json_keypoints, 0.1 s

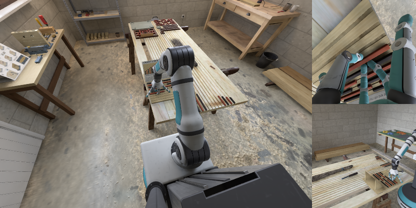R 636 -11 778, 0 0 -100, 100 -1 0, 18, tips 0 -17 146, 108 -35 134, 11 14 146, -10 14 146, -110 -36 132. Base. Head -15 56. Camera 11 168 1538, 54 -14 -83, -26 -97 0
{"arm": {"points": [636.0, -11.2, 898.1, 616.6, -10.9, 778.1, 655.1, -11.2, 778.0], "thumb": [0.0, -17.4, 146.3], "index": [107.6, -35.2, 133.9], "middle": [10.8, 13.7, 145.6], "ring": [-9.9, 13.6, 145.8], "little": [-109.9, -35.6, 131.9]}, "base": [0.0, 0.0, 0.000], "head": [-0.260, 0.978]}

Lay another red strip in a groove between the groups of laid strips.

{"arm": {"points": [635.8, -11.2, 895.7, 615.4, -11.0, 775.7, 655.4, -11.3, 775.6], "thumb": [0.0, -17.5, 146.3], "index": [110.2, -36.0, 131.4], "middle": [10.9, 14.7, 146.1], "ring": [-11.0, 14.8, 147.0], "little": [-112.8, -36.6, 129.0]}, "base": [0.2, 0.1, 0.000], "head": [-0.257, 0.978]}
